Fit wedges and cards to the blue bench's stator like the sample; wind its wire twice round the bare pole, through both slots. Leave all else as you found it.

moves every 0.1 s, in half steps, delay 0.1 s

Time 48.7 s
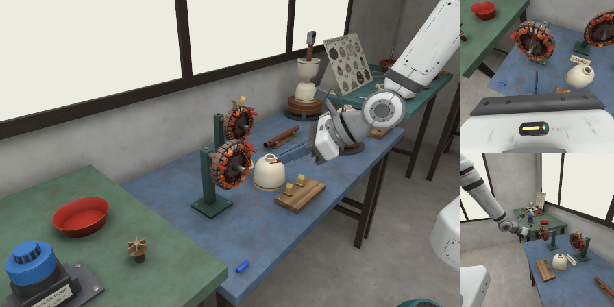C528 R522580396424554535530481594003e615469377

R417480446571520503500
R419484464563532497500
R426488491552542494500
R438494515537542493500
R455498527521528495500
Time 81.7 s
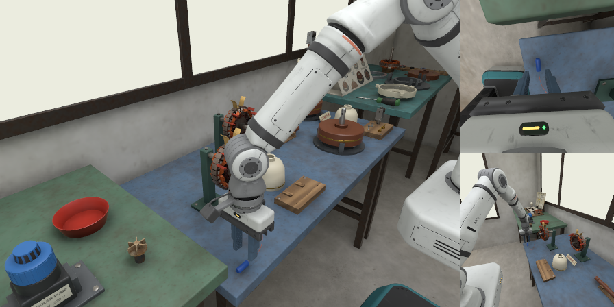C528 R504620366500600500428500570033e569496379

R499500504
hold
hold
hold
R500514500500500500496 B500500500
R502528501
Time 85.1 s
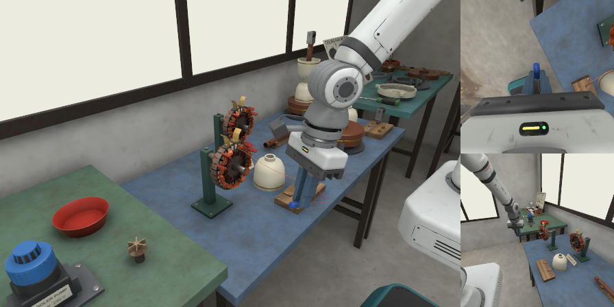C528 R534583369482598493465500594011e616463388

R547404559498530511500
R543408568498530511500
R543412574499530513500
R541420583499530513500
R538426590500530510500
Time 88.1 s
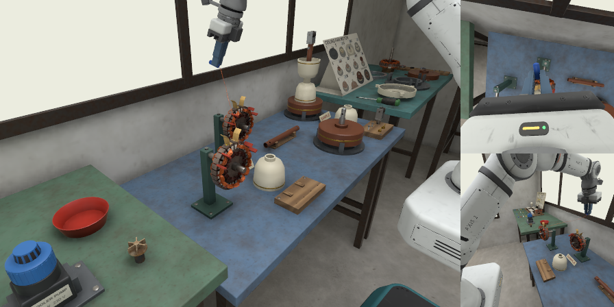C528 R481545479470594515545500589011e578494428

R392556481504492507500
R399558473506490515500
R401564466509490520500
R408564459510490522500
R412566449509490520500
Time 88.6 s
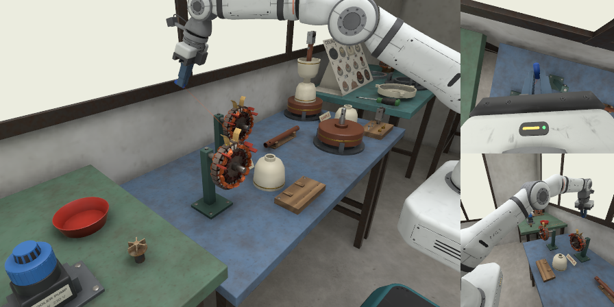C528 R455560472460590516538500592011e563514427

R418568444507488519500
R425570436506488517500
R432570430506488517500
R436568423506488515500
R441564418503486514500
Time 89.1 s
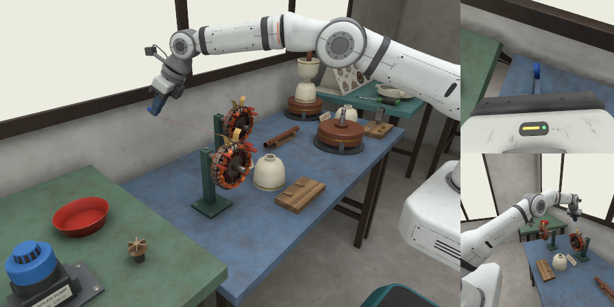C528 R436577456447583516529500596011e556524420

R446558412503486512500
R455548410502486510500
R466534410502488508500
R474520426501490506500
R482514443501492504500
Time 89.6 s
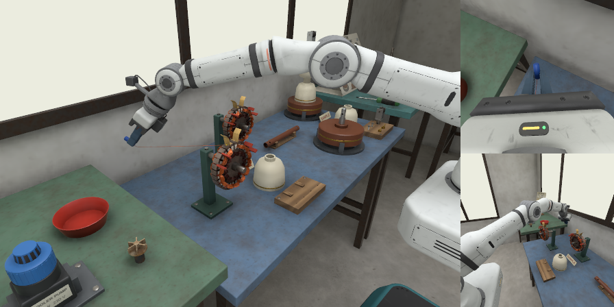C528 R425589434438578511518500598011e551531411

R490506467
hold
hold
hold
hold
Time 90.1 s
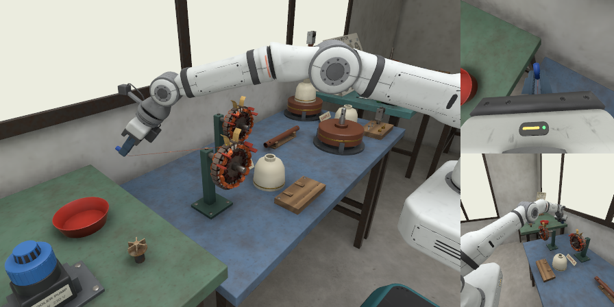C528 R423591428437577510515500599011e551531409

R496486484500498502500
R492470465500496502500
R490450441501492504500
R489440429499490504500
R493426419499490506500
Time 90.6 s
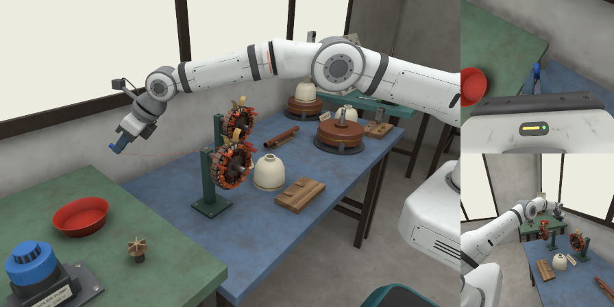C528 R421582419435576507511500599011e552528405

R498418414499490504500
R506414414500490502500
R514416414500488498500
R524422412501488494500
R533428408500488490500
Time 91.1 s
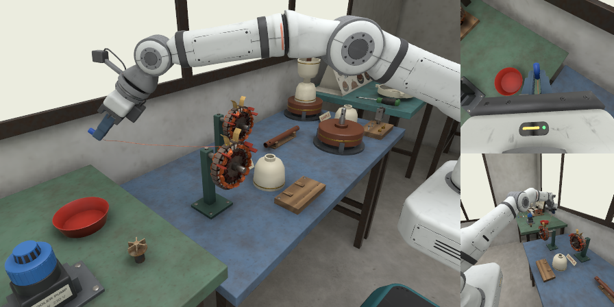C528 R423562397434575501502500600011e555517396

R543436405501488485500
R550440408500488484500
R560446409501488479500
R567454412501486477500
R575468412502486473500
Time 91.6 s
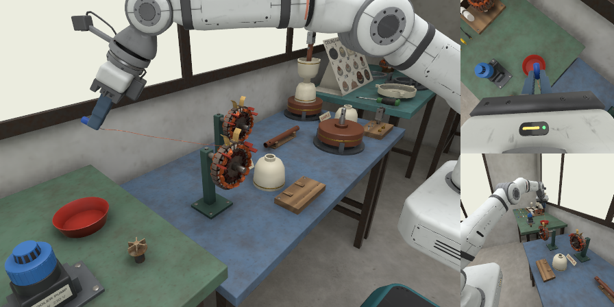C528 R437548375446584495491500600011e560507386

R580484413503486470500
R580504415503486470500
R580514423504488474500
R588514431502488483500
R600506437501488494500
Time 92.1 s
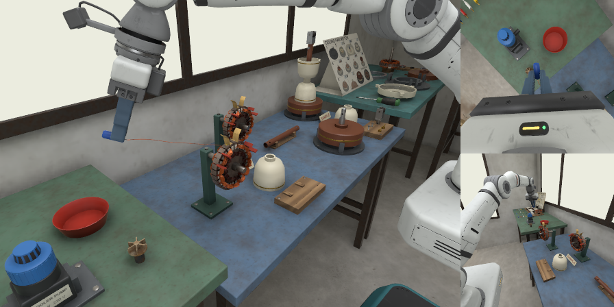C528 R457548355466594493480500598011e568498378

R612500446500488498500
R615500458500490500500
R616504468500490498500
R619508475500490498500
R622512485500490498500
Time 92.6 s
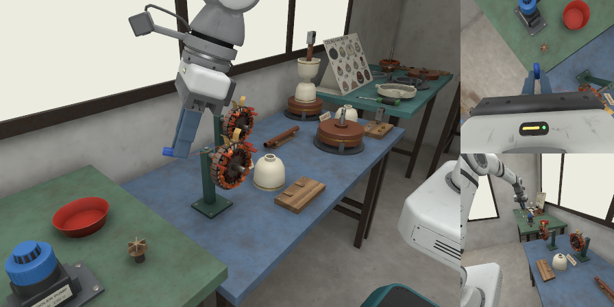C528 R485549344467594490471500596011e592476377

R620520494502492500500
R618524504501494498500
R616530513500496498500
R612538522
R608546529500498500500
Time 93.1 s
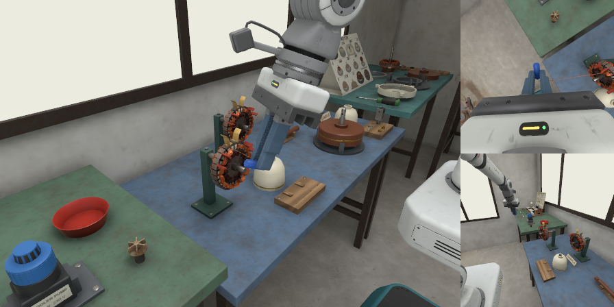C528 R514555346467594488466500594011e614465382

R602554537
R595560545501502498500
R587564553500506498500
R580568559500508498500
R572570567500510500500
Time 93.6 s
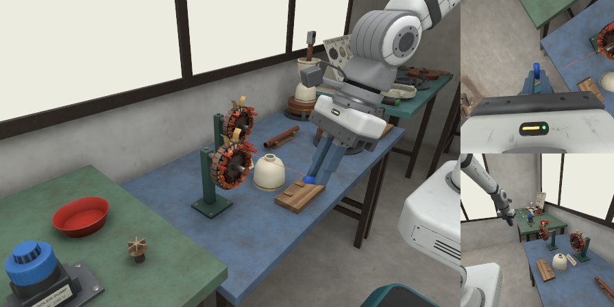C528 R537570358467594489469500595011e628460388

R565570573502514500500
R557566583502518500500
R550562589500522498500
R543550591500524498500
R535536586502524500500
